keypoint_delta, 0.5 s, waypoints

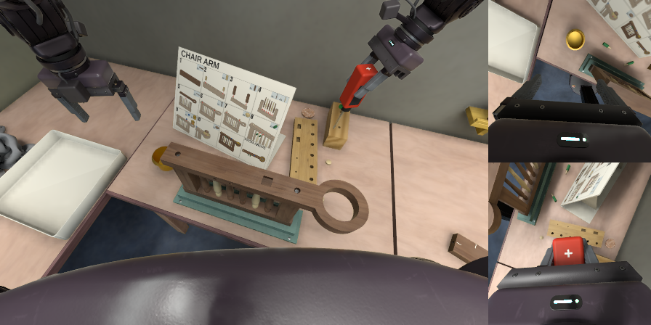R 283 345 432, -42 91 -3, -11 -2 99, 42. L -311 350 338, 0 100 0, 100 0 4, 110. Base. Camera 685, 0 86 51, 100 0 0

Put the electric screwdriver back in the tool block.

R580583577483499551529501526 L500500500500500500500500500 B500500500
